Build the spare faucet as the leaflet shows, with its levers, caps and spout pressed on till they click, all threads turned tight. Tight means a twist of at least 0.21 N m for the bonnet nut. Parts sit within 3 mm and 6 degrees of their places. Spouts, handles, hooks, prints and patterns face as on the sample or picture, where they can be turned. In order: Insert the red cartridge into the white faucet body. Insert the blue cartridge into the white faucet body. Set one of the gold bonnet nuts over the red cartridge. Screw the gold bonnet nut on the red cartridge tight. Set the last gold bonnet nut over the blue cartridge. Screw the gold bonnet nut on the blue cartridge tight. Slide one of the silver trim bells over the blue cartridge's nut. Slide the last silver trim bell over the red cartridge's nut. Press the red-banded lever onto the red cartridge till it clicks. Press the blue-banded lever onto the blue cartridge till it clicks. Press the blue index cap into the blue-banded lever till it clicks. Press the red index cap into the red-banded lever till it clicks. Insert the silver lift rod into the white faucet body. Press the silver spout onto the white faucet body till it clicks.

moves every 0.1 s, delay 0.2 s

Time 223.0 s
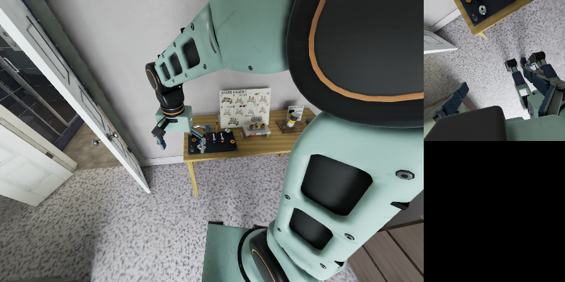C548 R473605335500600500599500490138e525501273

hold
B505499504
B516496512
B531493524
B544491534
B552490540
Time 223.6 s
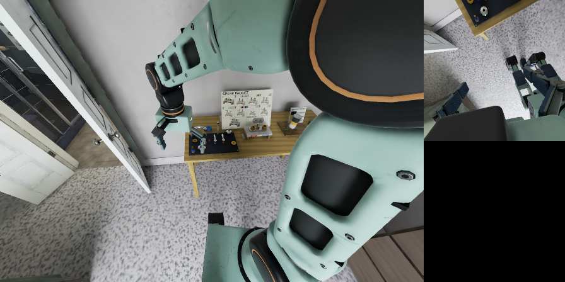C548 R473605335500600501599500490138e526501273

B554490541
B552490539
B544492534
B531494525
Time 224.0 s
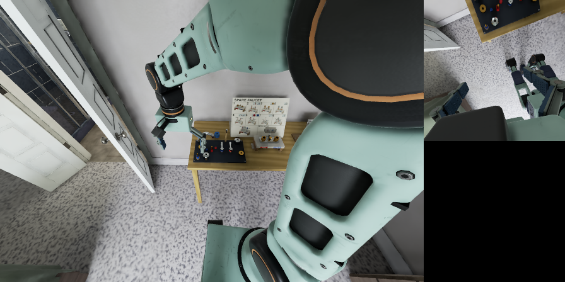C548 R473605335500600500599500490138e525501270

B516497513
hold
hold
hold
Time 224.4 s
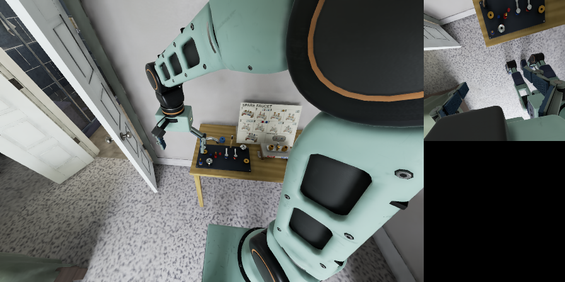C548 R473605335500600500599500490138e525501273

hold
hold
hold
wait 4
R503504504500497500460
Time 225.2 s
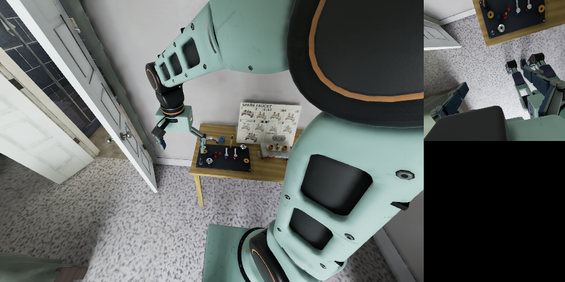C548 R473605335500600500599500490138e525501273

R507510509500492500460
R512519517500485500460
R517526524500478500460
R522532530500474500460
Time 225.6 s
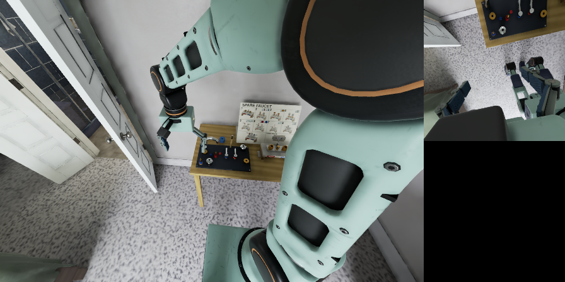C548 R475608338500600500600500499124e525501275

R524535533500471500460
R525537534501469500460
R524537533501470500460
R524536533501470500470
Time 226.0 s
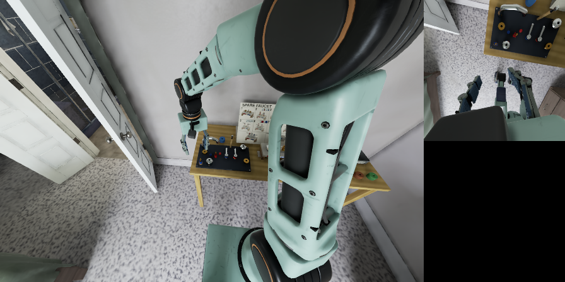C548 R485623351501600500592500539067e524505287

R525536534501469501500
R525537533501470500500
R524538532501470500500
R522539531501471500500
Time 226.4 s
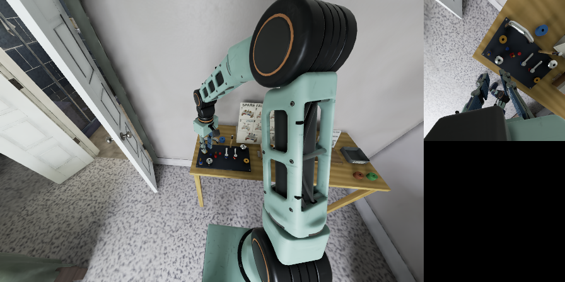C548 R498641368500600500561500580030e528516307

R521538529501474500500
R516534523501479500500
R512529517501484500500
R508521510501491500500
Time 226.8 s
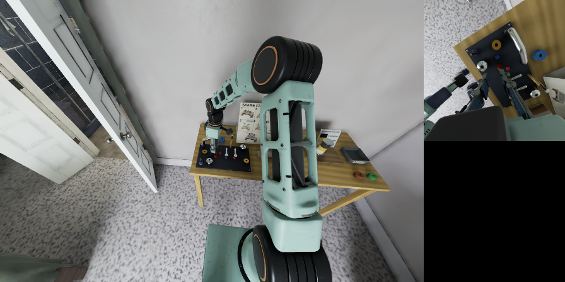C548 R506656379500600499529500596030e533526319

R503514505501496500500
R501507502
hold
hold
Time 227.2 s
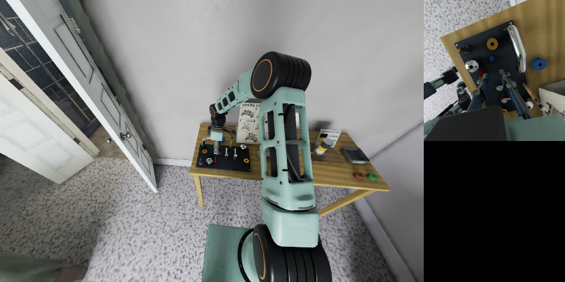C548 R509665383500600500516500599030e536533326

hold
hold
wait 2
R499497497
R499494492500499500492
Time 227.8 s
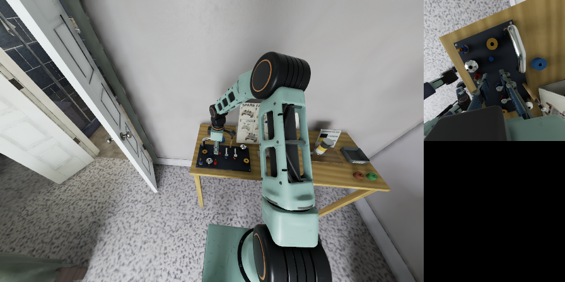C548 R509665383500600500516500599030e536534326

R498493483500497500500
R497494476500496500500
R496496475500495500500
R497499477500496500500
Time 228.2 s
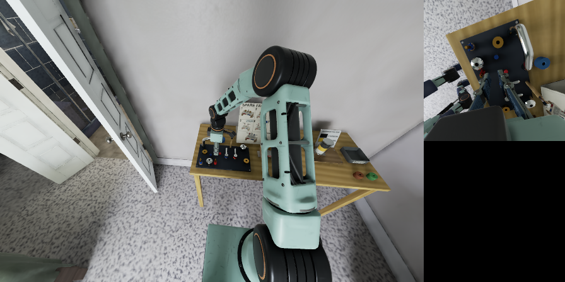C548 R508662376500600500513499599022e535529322

R498502484500497500500
R499503492
R499503497
R500502499499500500500
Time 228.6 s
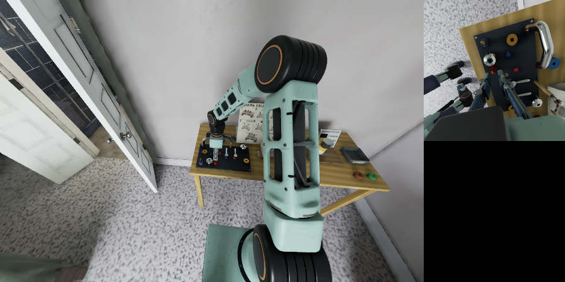C548 R507663369500600501508499600022e535525319

hold
R500500500
hold
hold
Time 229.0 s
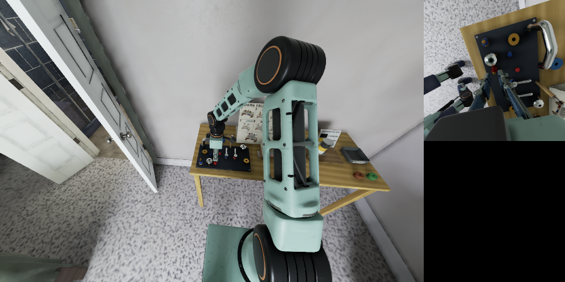C548 R507663368500600500508500600022e535526319

hold
R500505500
R500511500
R499516500
R499518500500499500500
R500515501
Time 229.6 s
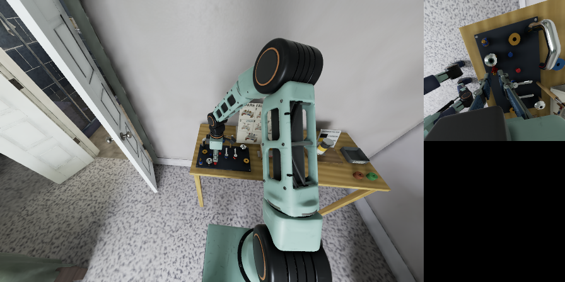C548 R507666368500600500508500600022e534528321

R501509501
R500504500
hold
hold
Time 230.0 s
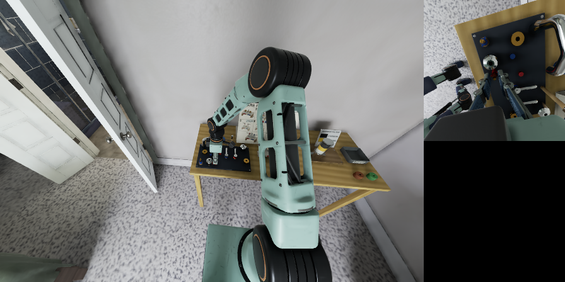C548 R507672368500600500507500600022e533531324

R500500500500500500478
hold
hold
hold
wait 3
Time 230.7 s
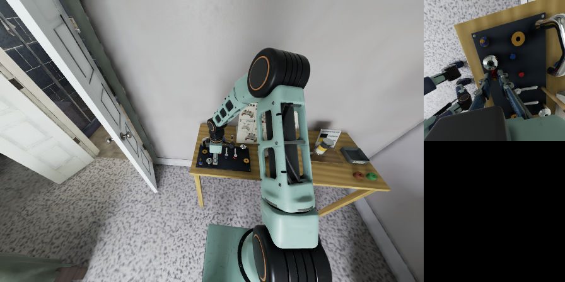C548 R506672368500600500507500600018e533531324

hold
hold
hold
R500493500
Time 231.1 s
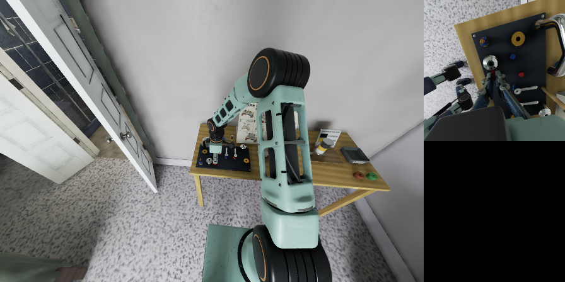C548 R506672368500600500507500600008e533531324

R502485500
R509476502500501500500
R518471504500502500500
R531472507500503500500
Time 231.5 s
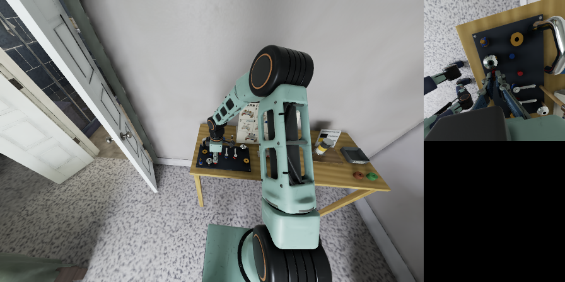C548 R507669369500600500507500600008e534529322

R542477510500504500500
R548482512499504500500
R549486511499504500500
R549488512500505500500
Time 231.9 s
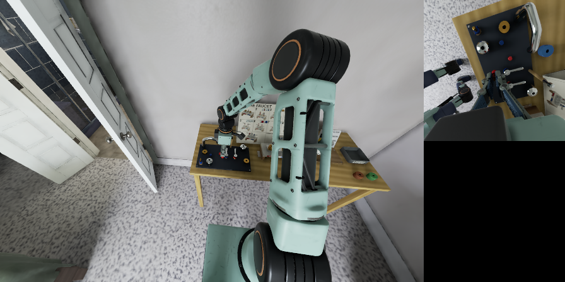C548 R522656372500600501512499599008e546522315

R550489512500505499500
R551489512500505499500
R549489512500505500500
R550489512501505500500
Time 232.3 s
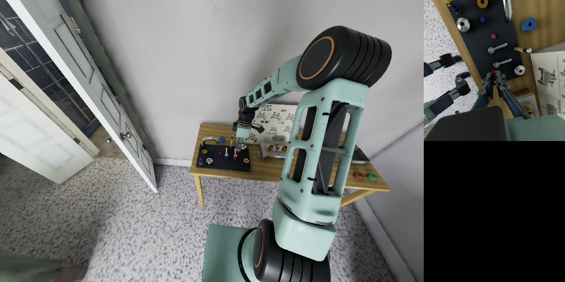C548 R544651377500600500519500598008e556522312

R550490512501504500500
R551489512500504499500
R550490512500505499500
R550493512500505499500
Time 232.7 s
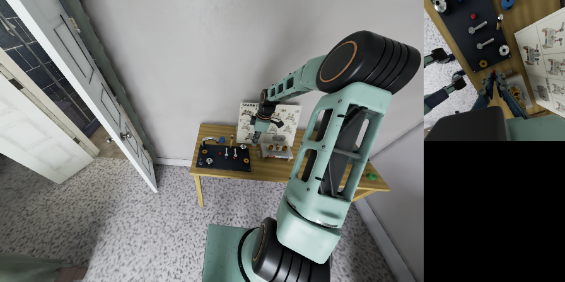C548 R564647382500600500526500597008e563524311

R549497511500505500500
R540504510501504500500
R530510508501503499500
R518512504
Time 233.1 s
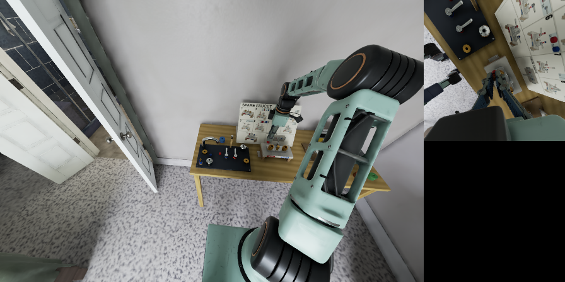C548 R586643387500600500533501595008e571529313

R507510501
R502505501
hold
hold
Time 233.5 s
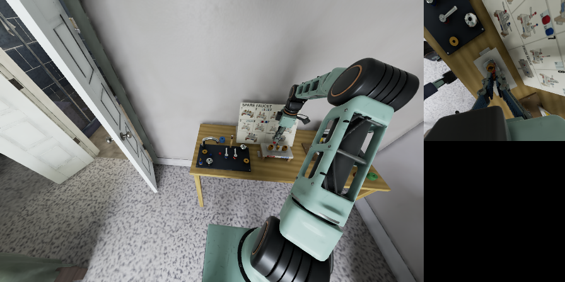C548 R595648389500600500535500594008e575534315

R499500500
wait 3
R497500498
R494501496
R492503495
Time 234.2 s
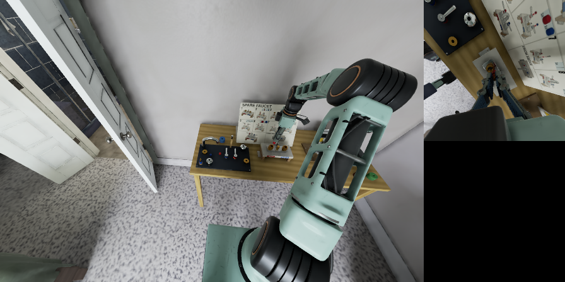C548 R595648389501600500535499594008e575534315

R493505496
R496507498500500501500
R499509499
R501511500
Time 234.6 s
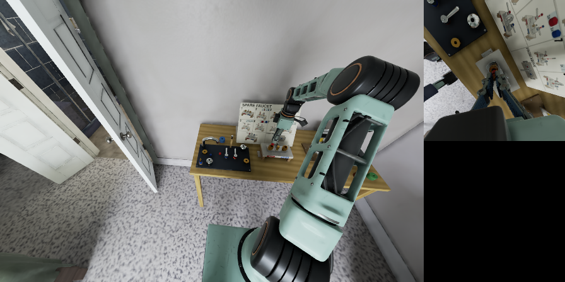C548 R592650387501600500535499594008e575533315

R500513500
R500514500
R500519500
R500523500
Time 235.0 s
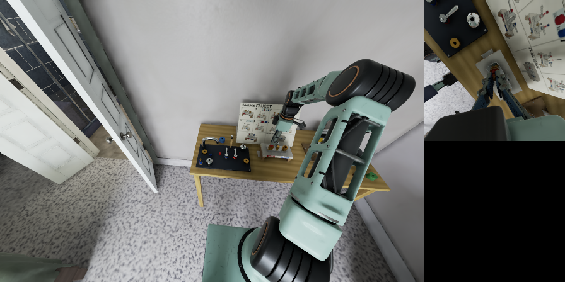C548 R592653387500600501535500594008e575534316

R500527499
R499528499
R500531499
R501504503
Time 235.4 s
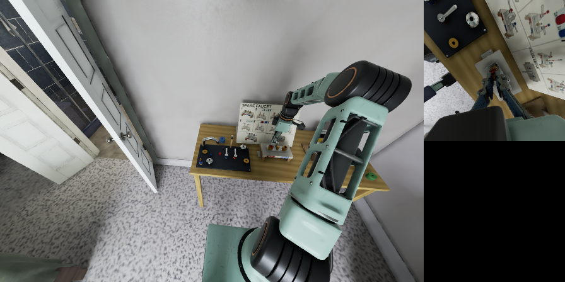C548 R592654389500600501535498594008e576535318

R501500503499500500500
hold
hold
hold
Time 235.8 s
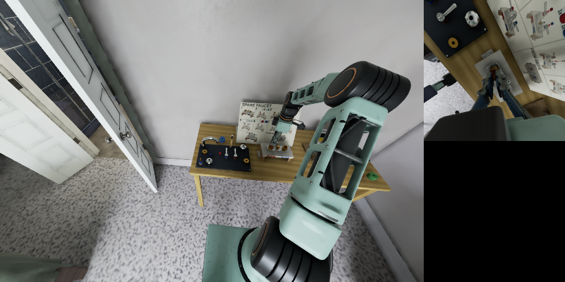C548 R592655387500600499535501594008e575536317

R501500502
R501502502
R501505502
R501508502502500499500
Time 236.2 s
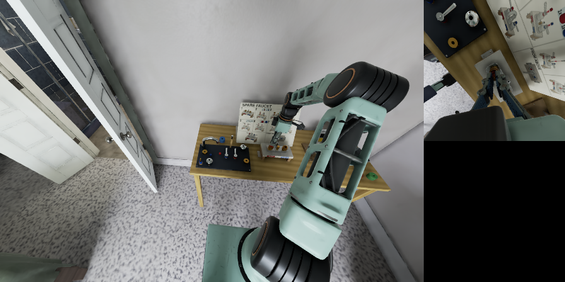C548 R592655387500600500535500594008e575536317

R501511502
R501513502
R501516502
R501518502
